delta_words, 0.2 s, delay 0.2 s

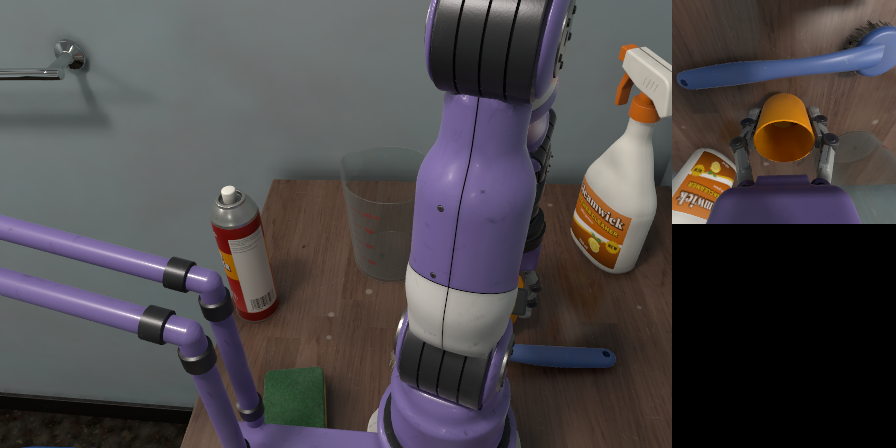R 147 512 421, 0 100 0, -99 0 13, 54. Camera 556, -5 66 75, 100 8 0

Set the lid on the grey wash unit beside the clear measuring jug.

R left 1 up 12 tipaway 0 close 2
